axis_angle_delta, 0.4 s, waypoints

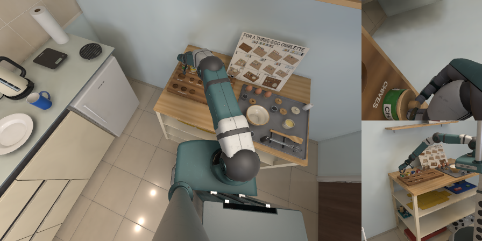R 809 220 941, 44 -33 -83, 59 81 0, 2, tips 17 36 124, 15 62 125, 7 45 63. Base. Camera -2 179 1727, 39 4 -92, 10 -100 0

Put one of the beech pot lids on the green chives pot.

position: 0.0 0.0 -0.4; gripper: 0.0; thumb: 0.1 1.2 -0.4; index: 0.2 -1.3 -0.4; middle: 0.0 0.0 0.0
base: 0.0 0.0 0.0
